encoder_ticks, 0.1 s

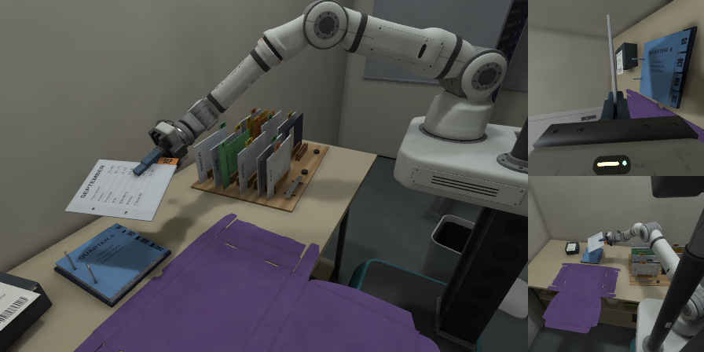R joints -31 68 62 98 48 -46, 677 568 216, 12 93 -35, 13 -37 -92, 3. Torso joints 596. Base. Camera 125 904 535, 45 -73 -51, -86 -51 -3
1691,2818,2757,3164,2591,1526,3,596,0,0,2048

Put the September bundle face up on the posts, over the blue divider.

1653,2902,2669,3318,2547,1482,0,596,0,0,2048
